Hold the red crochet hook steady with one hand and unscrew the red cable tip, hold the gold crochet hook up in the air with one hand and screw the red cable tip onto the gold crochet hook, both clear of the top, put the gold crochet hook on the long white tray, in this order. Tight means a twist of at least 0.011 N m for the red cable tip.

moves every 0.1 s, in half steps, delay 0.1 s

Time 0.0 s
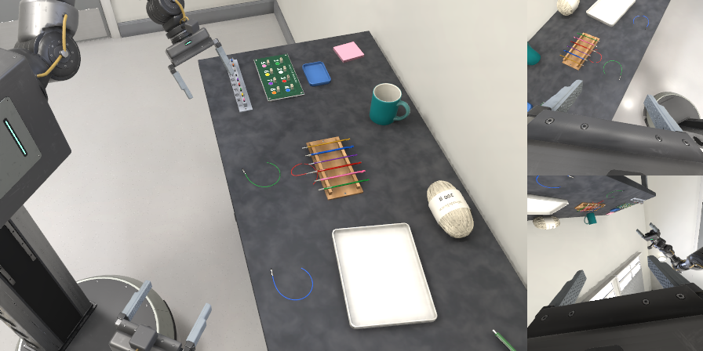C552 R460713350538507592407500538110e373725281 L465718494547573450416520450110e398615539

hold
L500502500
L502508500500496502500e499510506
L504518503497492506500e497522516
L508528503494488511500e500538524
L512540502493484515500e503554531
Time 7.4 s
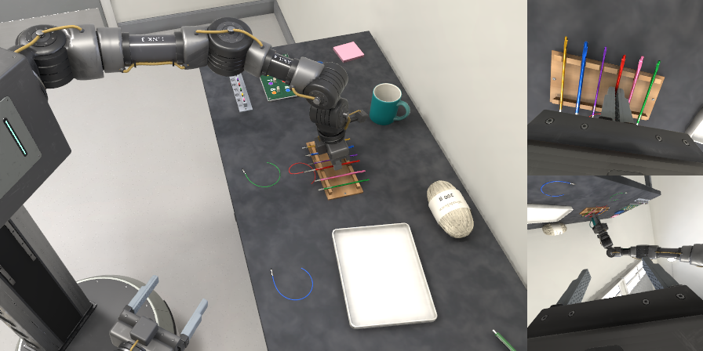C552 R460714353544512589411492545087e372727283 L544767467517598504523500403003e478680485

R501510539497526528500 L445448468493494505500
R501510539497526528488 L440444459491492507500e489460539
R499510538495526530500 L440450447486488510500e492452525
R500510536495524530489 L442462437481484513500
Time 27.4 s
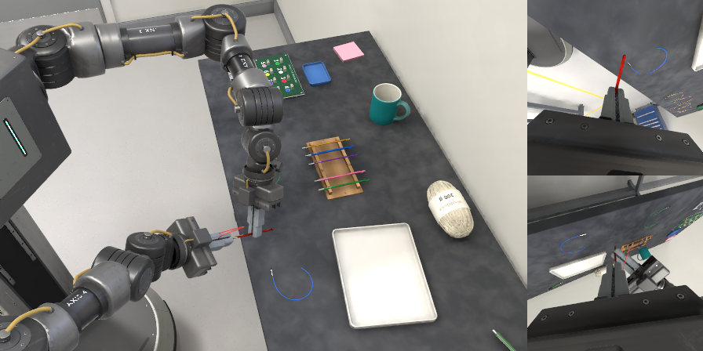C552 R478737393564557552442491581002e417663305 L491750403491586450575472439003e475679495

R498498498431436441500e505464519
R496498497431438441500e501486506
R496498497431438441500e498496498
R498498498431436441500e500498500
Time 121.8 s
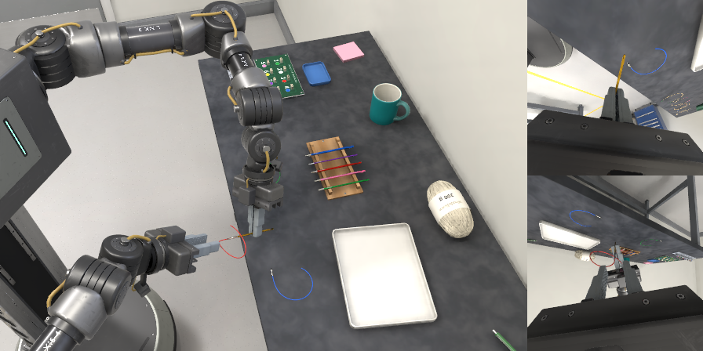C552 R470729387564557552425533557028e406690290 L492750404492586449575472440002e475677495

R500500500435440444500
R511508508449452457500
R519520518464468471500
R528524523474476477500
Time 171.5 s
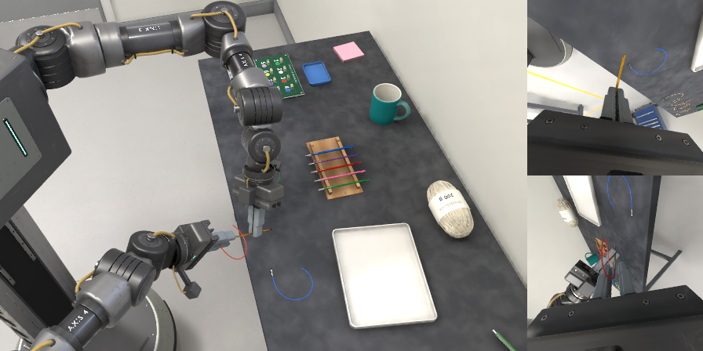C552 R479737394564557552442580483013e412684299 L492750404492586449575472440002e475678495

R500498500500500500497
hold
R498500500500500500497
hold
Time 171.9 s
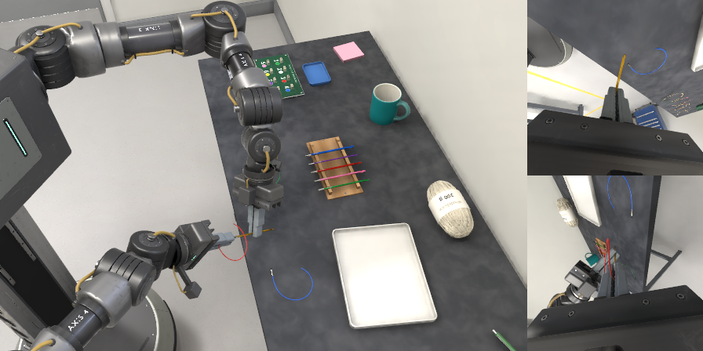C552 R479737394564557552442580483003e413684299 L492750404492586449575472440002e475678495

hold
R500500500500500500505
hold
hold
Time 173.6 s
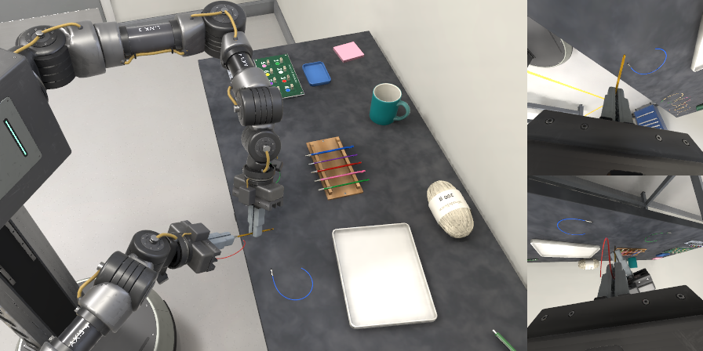C552 R479737394563557552441493580002e407705301 L492750404492586449575472440002e475678495

R500498500567562556500
R500498500567562556500
R500498500567560556500
R500500502568560554500
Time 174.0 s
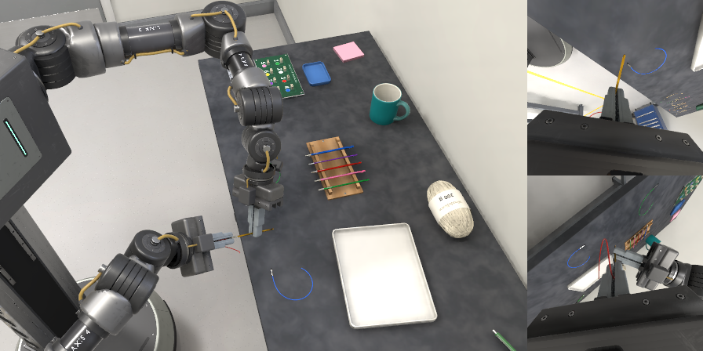C552 R479737394563558552486443581002e404712304 L492750404492586449575472440002e475678495

R500500500567562556500
R500498500565562556500
R500498500567562556500
R500500500567562556500
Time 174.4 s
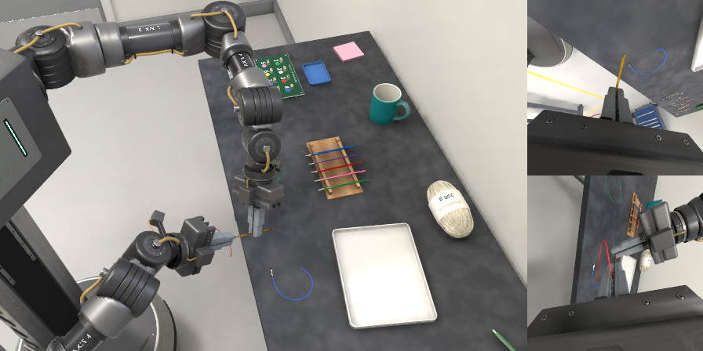C552 R479737394564557552543418538002e401721310 L492750404491586449575472440002e475678495

R500500500567562556500
R500498500567560556500
R500500500567560556500
R500500500565560556500
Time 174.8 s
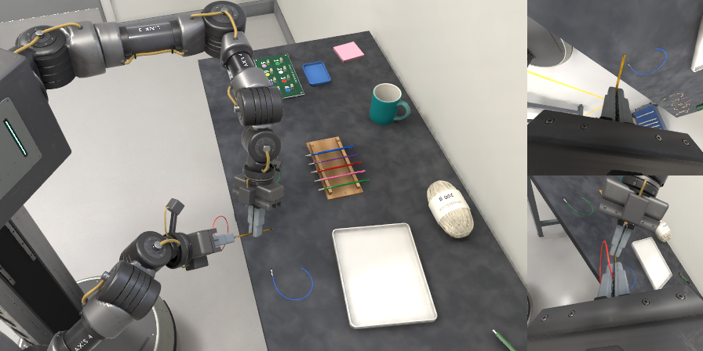C552 R479737394564557552576441472002e398729318 L492750404492586449575472440002e475678495

R500500500567562556500
R500500500567562556500
R498500500567562558500
R498500500567560556500e489516541
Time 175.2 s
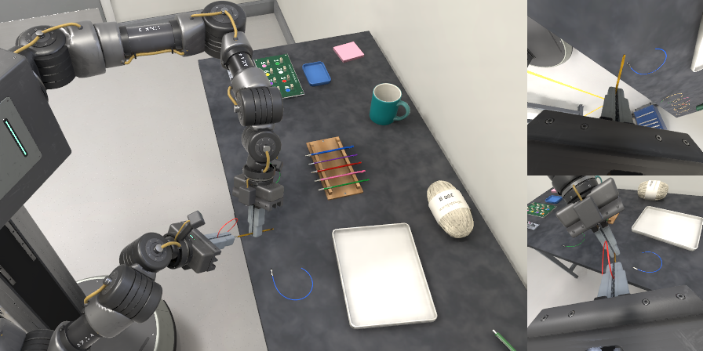C552 R479737394564557552560506420002e394736330 L492750404492586449575472440002e475678495

R500500500567560556500e492510523
R500500498567562556500e497502506
R498498498567562556500e500500500
R498500500567562556500e500500502
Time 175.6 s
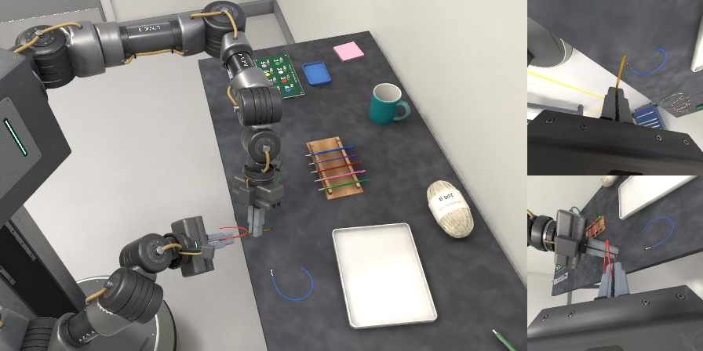C552 R479737394564557552516556419002e393738333 L492750404492586449575472440002e475677495

R498500500567560556500e499502504
R500498500560554551500
R500500500553548544500
R500500502539536533500
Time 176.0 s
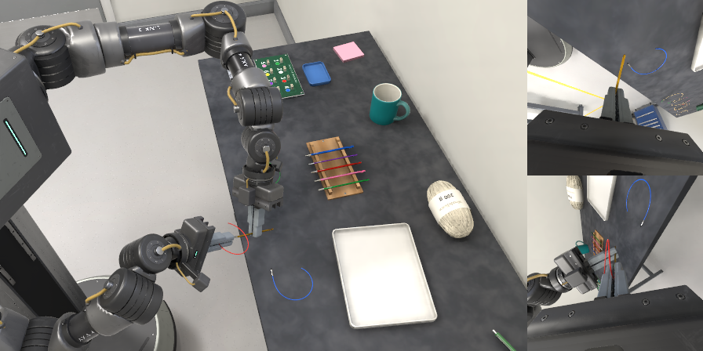C552 R479737394563557552460582459002e393738335 L491750404492586449575472440002e475678495

R498500500528526523500
R498498500516514513500
hold
hold
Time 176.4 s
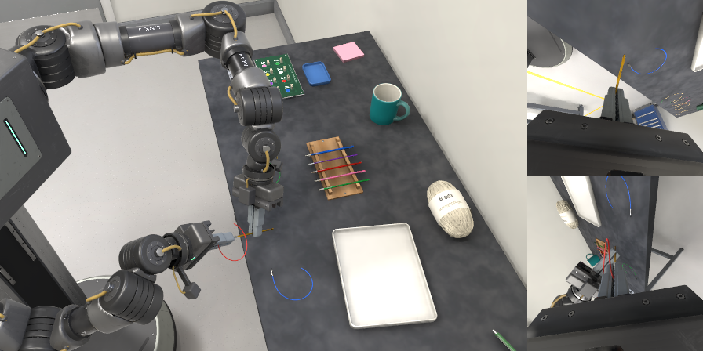C552 R479737394564557552440579487002e392740340 L491750404492586450575472440002e475678495

R500498500500500500526
hold
hold
hold
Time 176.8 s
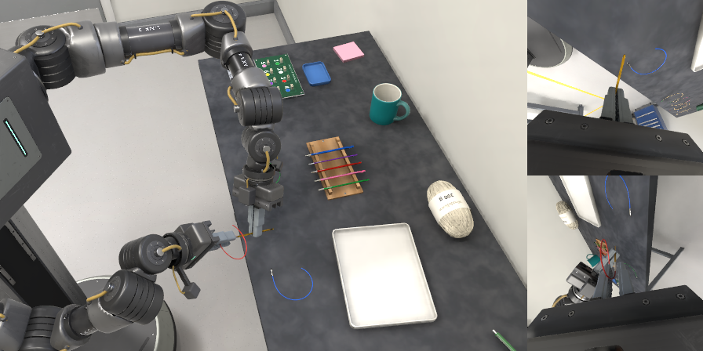C552 R479737394564557552440579487026e392740340 L492750404492586449575472440002e475678495

R498498498
R491492492495496495500e505492472
R484486487491492492500e509486449
R476478477484486487500e514480433
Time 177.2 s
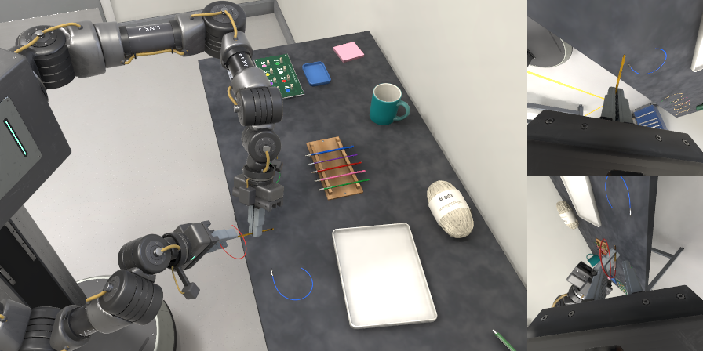C552 R478736393564557552441579486028e393739338 L492750404492586449575472440002e475678495

R470472472479480482500e517472426
R470474474475476479500e516466420
R473478479472474477500e515456413
R484486487458460464500e518444406
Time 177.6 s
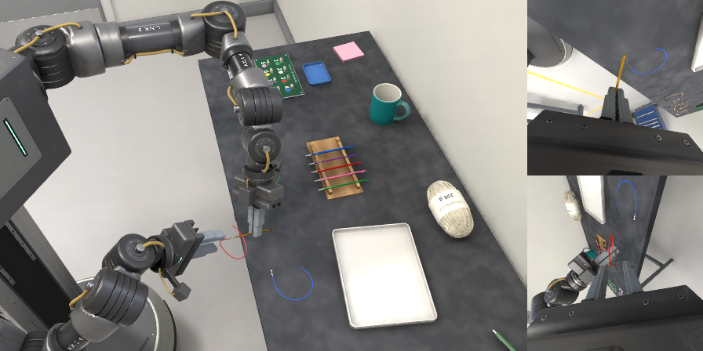C552 R473731389564557552453582468028e395734323 L492750404492586449575472440002e475677495

R495494493442444451500e515448424
R501500496433438444500
R500498500431436441500
R498500502431436441500
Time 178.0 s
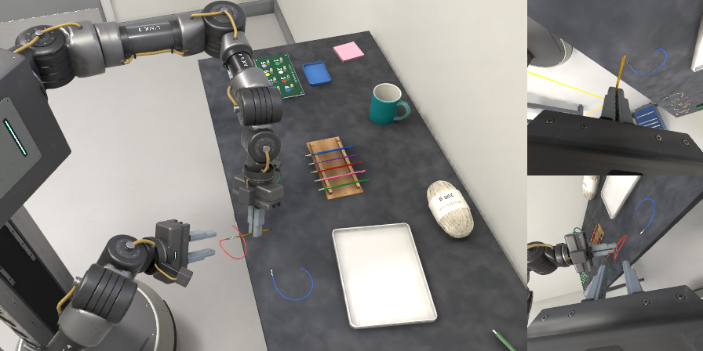C552 R471730387564557552504564423028e398723307 L492750404492586449575472440002e475677495

R500500500429436441500
R500500500429436441500
R500498500431436441500
R500498500431436441500
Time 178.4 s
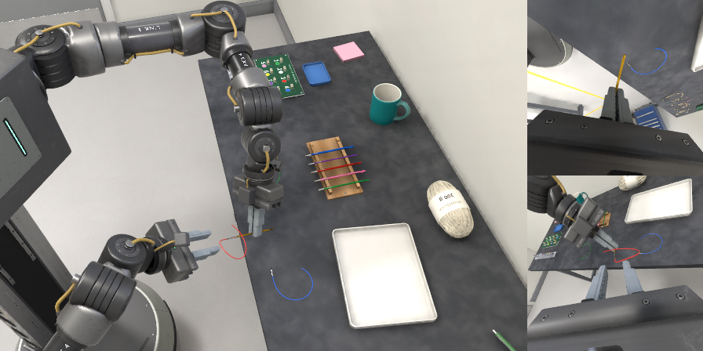C552 R471730387564557552554515417028e399719303 L492750404492586449575472440002e475677495

R500500500431436441500
R500500500429436441500
R502500500435440444500e508468477
R511508508449452457500
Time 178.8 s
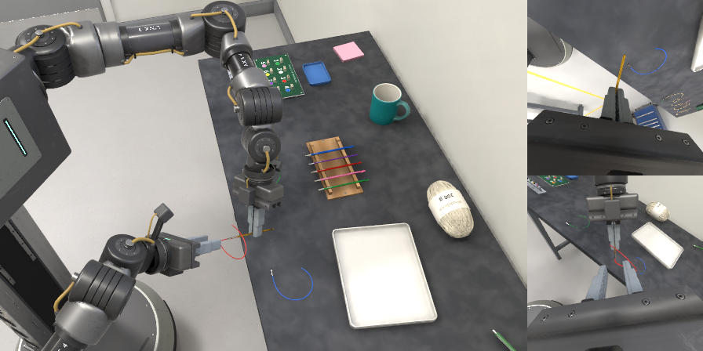C552 R471730387564557552577452458028e401713299 L492750404492586449575472440002e475677495

R519518518465468469500
R526524525474476477500
R528526525477478480500
R525522521481482482500
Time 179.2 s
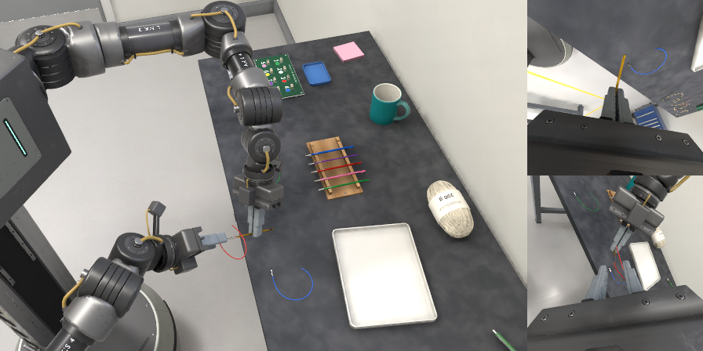C552 R474733390564557552568427498028e403711300 L492750404492586449575472440002e475677495

R518518515486488487500
R511510508491492492500
R505504505495496495500
R502502502498498498500
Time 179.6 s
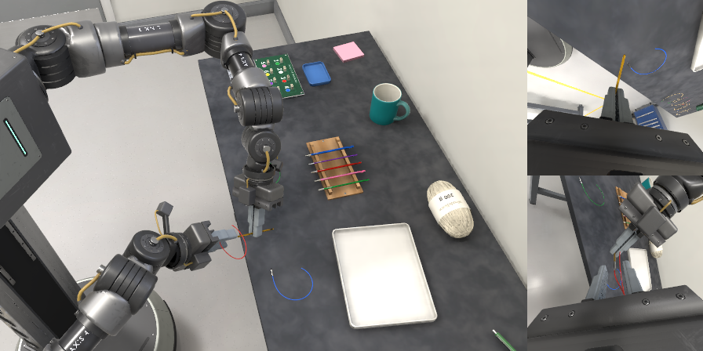C552 R479737394564557552560421513028e405711303 L492750404492586449575472440002e475677495

hold
hold
R498500500500500500495
hold
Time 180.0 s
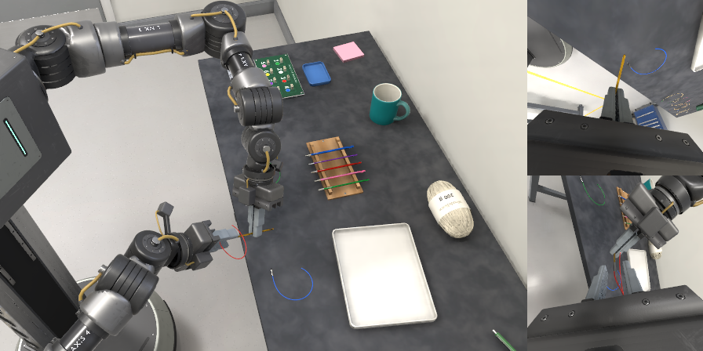C552 R479737394564557552559421514028e405711303 L492750404492586449575472440002e475677495

hold
R500498500500500500495
hold
R500500500500500500495
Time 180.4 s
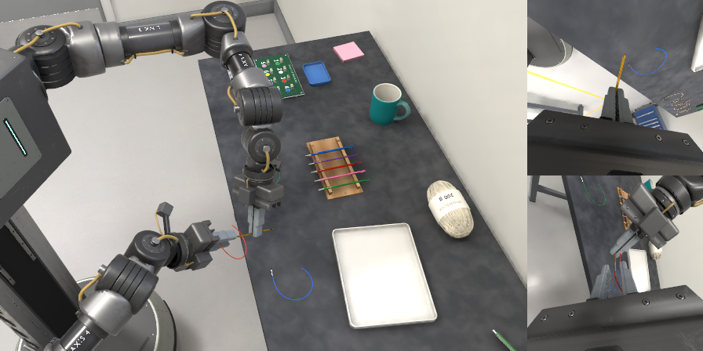C552 R479737394564557552559421515018e405711303 L492750404492586449575472440002e475677495

R500500500
R500500500500500500496
hold
R500500500500500500497
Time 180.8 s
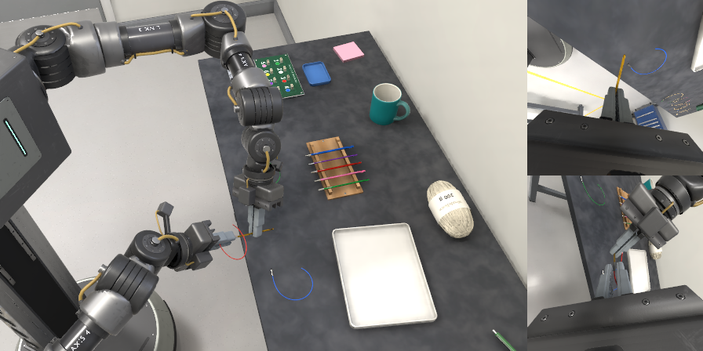C552 R479737394564557552559421515008e405711303 L492750404492586449575472440002e475677495

hold
R500498500500500500497
hold
hold
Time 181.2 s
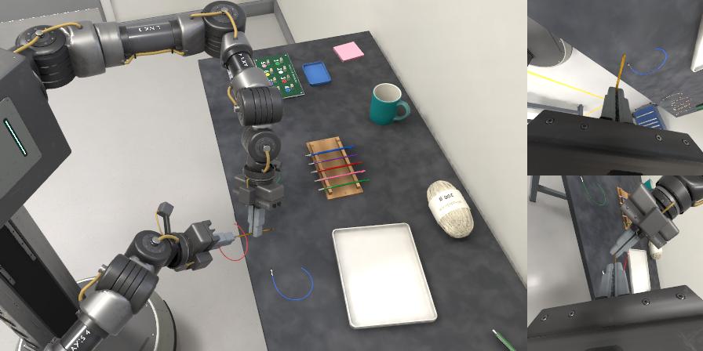C552 R479737394563557552559421515002e405711303 L492750404492586449575472440002e475678495

R500500500500500500505
hold
hold
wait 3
R500500500509508508500
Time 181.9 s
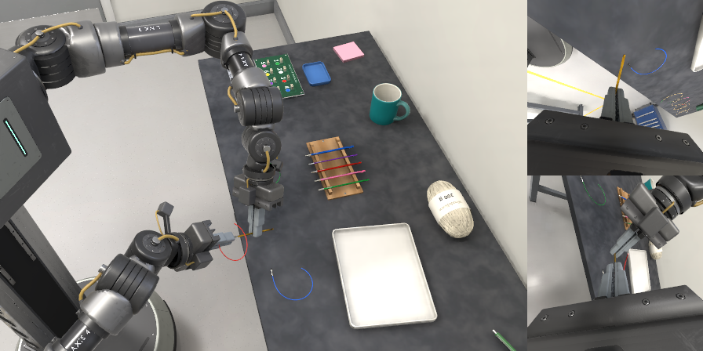C552 R479737394563557552560421515002e405711303 L492750404492586449575472440002e475678495

R500500500520518516500
R500500500532530526500
R500498500543538534500
R500498500548542539500
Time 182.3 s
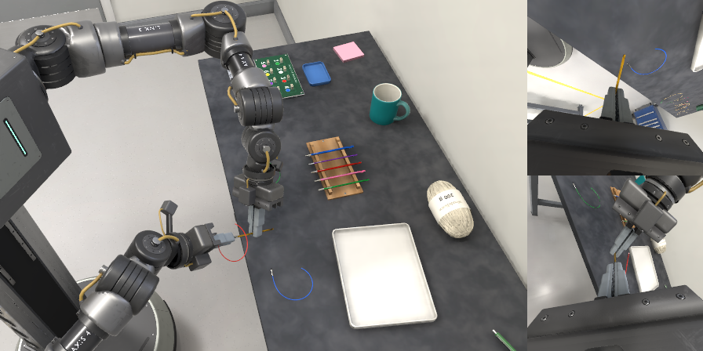C552 R479737394564557552570430491002e403715305 L492750404492586449575472440002e475677495

R500500500546542538500
R500500500535534531500
R500500500526524523500
R500498500514512513500
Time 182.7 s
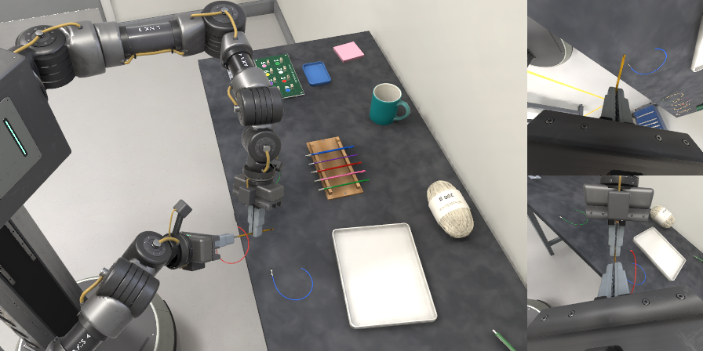C552 R479737394564557552577456454002e401720309 L492750404491586449575472440002e475677495

hold
hold
R500500500
R500500500500500500540
R500500500500500500540
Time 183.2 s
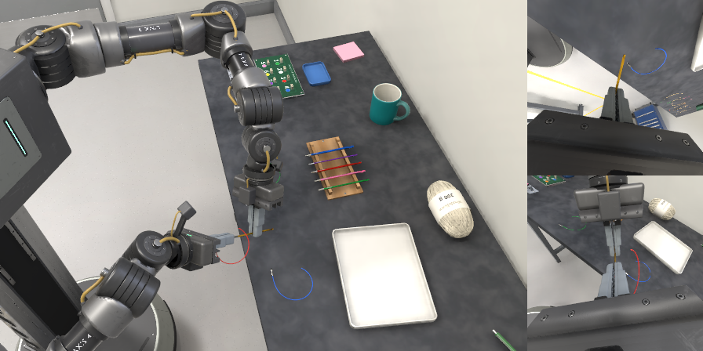C552 R479737394563557552577461449002e401721309 L492750404492586449575472440002e475678495

R500500500500500498540
R500500500500500498530
hold
hold
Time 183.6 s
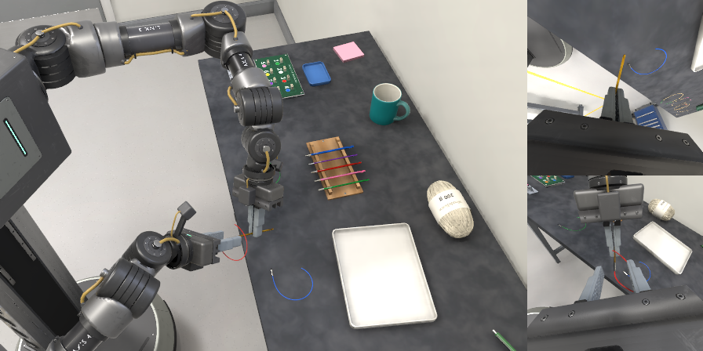C552 R479737394564557552577461449051e401721309 L492750404492586449575472440002e475678495

hold
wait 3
R493494495
R488488490
R479480480
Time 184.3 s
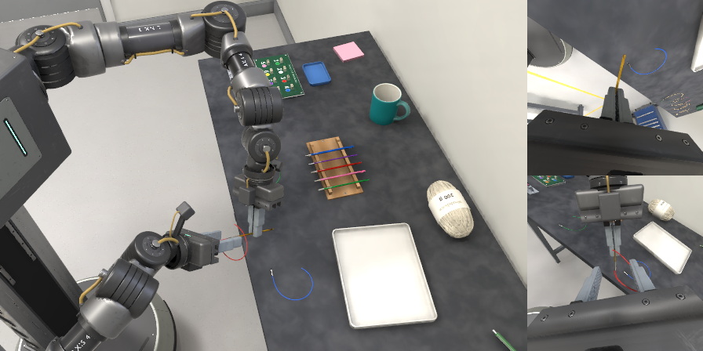C552 R478736393564557552577461449051e401721308 L492750404492586449575472440002e475677495

R470472474 L500500500
R458464464 L510500500503498496500
R449458455 L525500498505496493500
R446456446 L549502496511494486500
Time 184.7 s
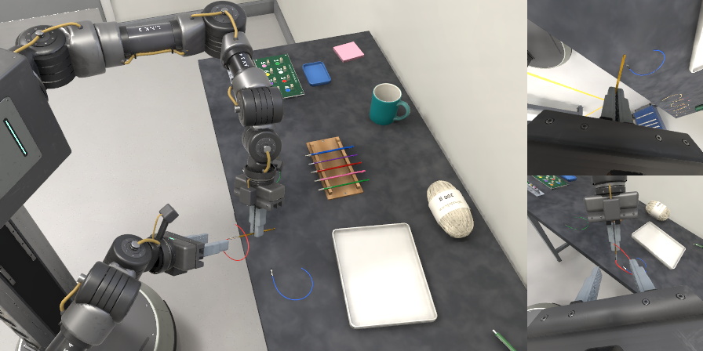C552 R470729386564557552576460449051e399717300 L494750404494587451575471440002e476677494

R446456440500500502500 L570506496514492480500e514482464
R444460435 L590506497519488475500
R444462435e474452428 L602504497519486471500
R451468443e472442426 L606504498522486469500
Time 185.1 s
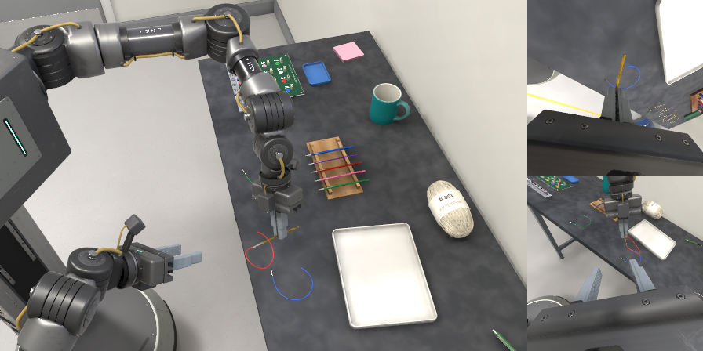C552 R458720373564557552576461449051e394709287 L512751403512591461574465442002e479674484

R460472452e473444436 L606506500522486469500
R471480467e477464455 L608504498522486467500
R481488480 L608504498522486467500
R492494490 L608502498522486467500
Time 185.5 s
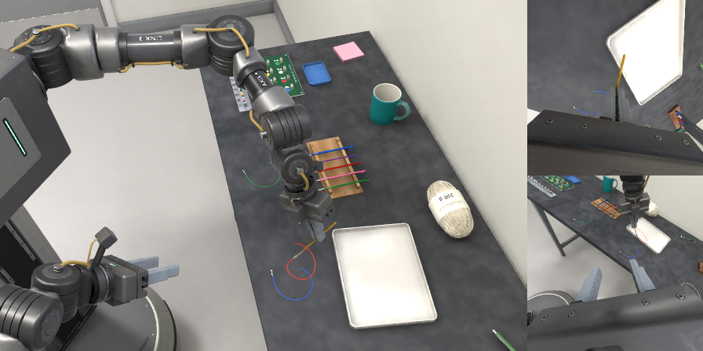C552 R451716366564557552577461449051e390702278 L531752402532591475571459443002e481672474

L606502498520486469500
L593512500517488473500
L579524500514490476500
L559540500511492484500
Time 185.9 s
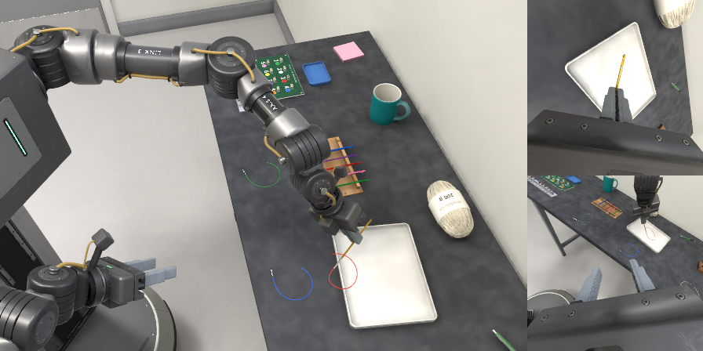C552 R451716365563557552577461449051e389701277 L553755401553584492567452444002e481676454

L541548499506494491500
L525552498503498494500
L516548499
L508536501
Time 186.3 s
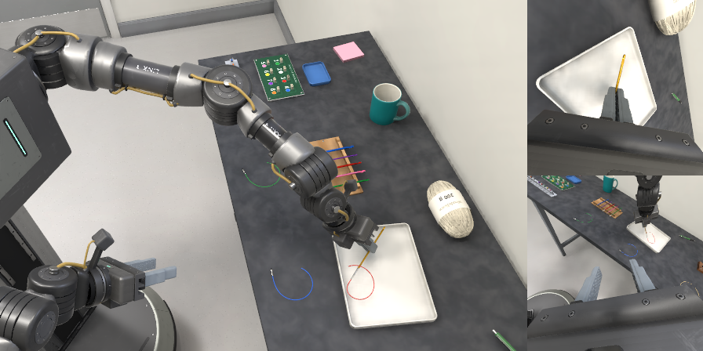C552 R451716365563557552577461449051e389701277 L560765401557582496566451444002e479684444

L502524500
L500514500
hold
L500502500
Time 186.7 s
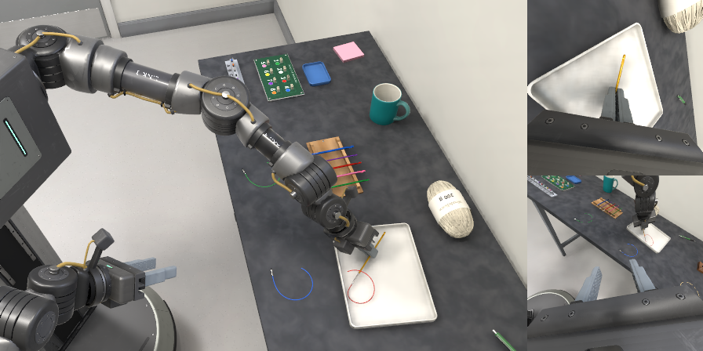C552 R451716365563557552577461449051e389701277 L560769401557582495566450444002e478687442

L500500500500500500512
hold
L498500500
hold
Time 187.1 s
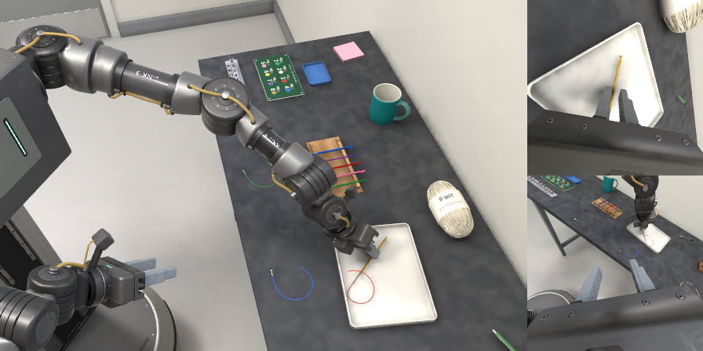C552 R451716365563557552577461449051e389701277 L560769401557582495566450444014e478687442

hold
hold
L500492500
L500480500500500500506
L496462501
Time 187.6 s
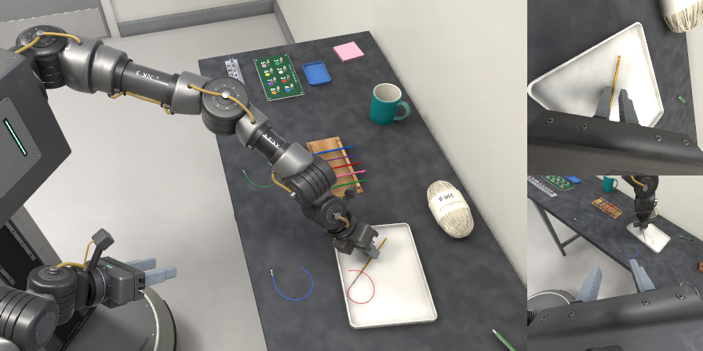C552 R451716365563557552577461449051e389701277 L560768401557582495566451444014e478687443

L486448502500500500529e514456527
L471434503
L457426503500500502535
L448428505
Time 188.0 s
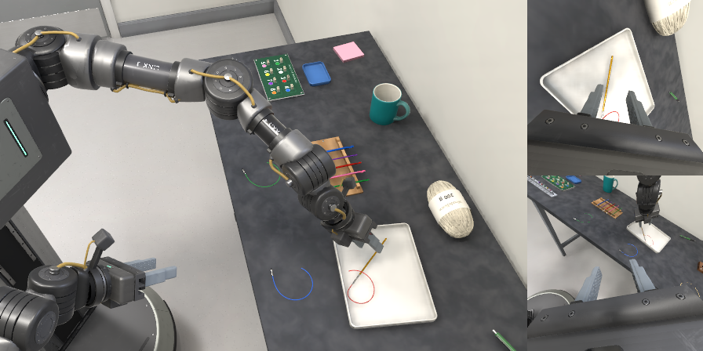C552 R451716365563557552577461449051e389701277 L557758401558582495566450444043e481678449

L447438503500500500522
L457456503500500500500
L471472501
L487488502
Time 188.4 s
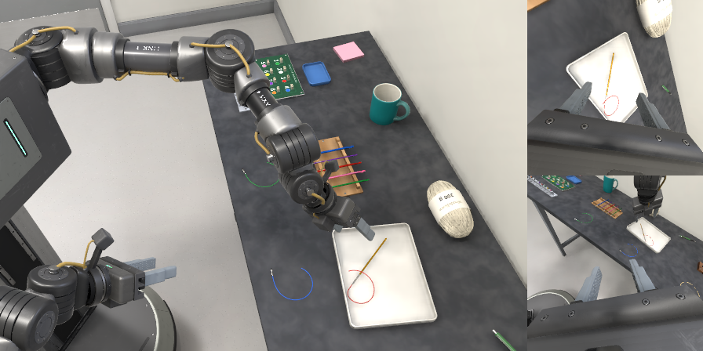C552 R451716366563557552577461449051e389701277 L547745402558582495566450444080e482670458

L494498499
hold
hold
hold
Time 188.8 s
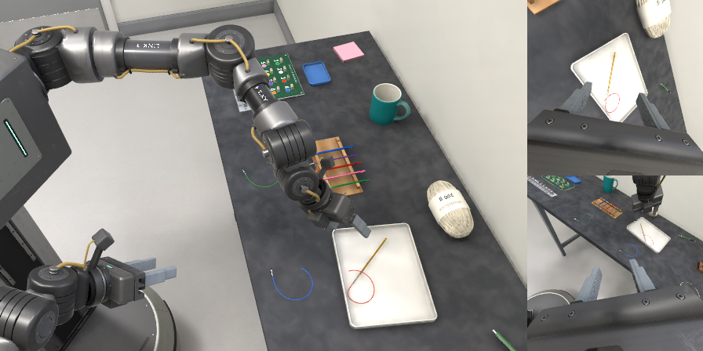C552 R451716365563557552577461449051e389701277 L545744402557582495566450444080e482669459

hold
hold
hold
hold
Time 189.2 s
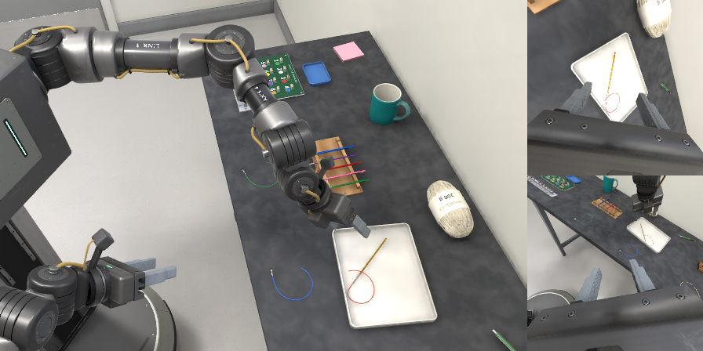C552 R451716365563557552577461449051e389701277 L545744402557582495566450444080e482669459

hold
hold
hold
hold
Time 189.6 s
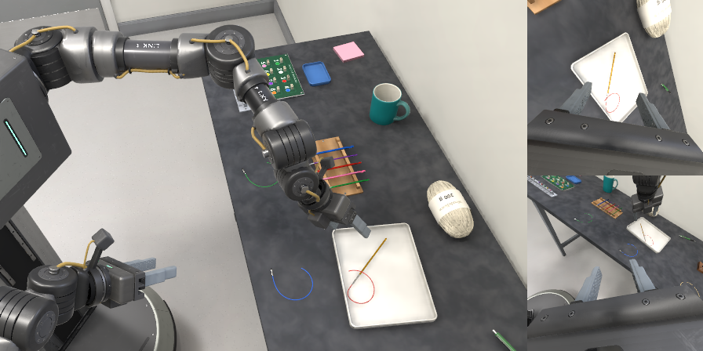C552 R451716365563557552577461449051e389701277 L545744402557582495566450444080e482669459

done
